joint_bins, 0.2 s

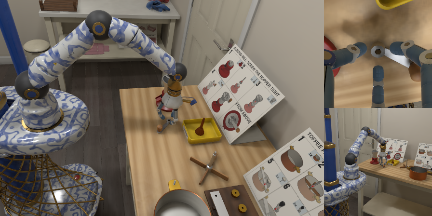R joints -21 43 -16 84 14 55 126, 587 99 32, 0 0 -100, -58 -82 0, 38, tips 0 -27 147, 24 14 146, -23 14 147. Torso joints 539. Base. Camera 504 -674 788, 4 74 -67, 99 4 11

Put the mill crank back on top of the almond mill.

128 131 129 130 129 123 127 55 128 130 128 126 127 128 129 127 128 128 128 128 128
